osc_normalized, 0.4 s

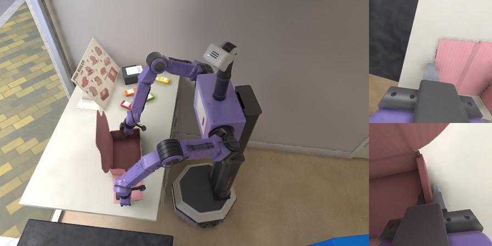R 556 -131 21, 39 -7 -92, -4 -100 6, 17. L 549 296 12, 0 0 -100, -6 -100 0, 0. Base. Camera 409 857 1394, -14 -60 -79, -98 17 5

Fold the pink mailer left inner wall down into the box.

[0.000, 0.000, 0.000, 0.000, 0.000, 0.000, 0.68, -0.013, 0.001, 0.082, -0.090, -0.211, 0.094, 1.00, 0.000, 0.000, 0.000]
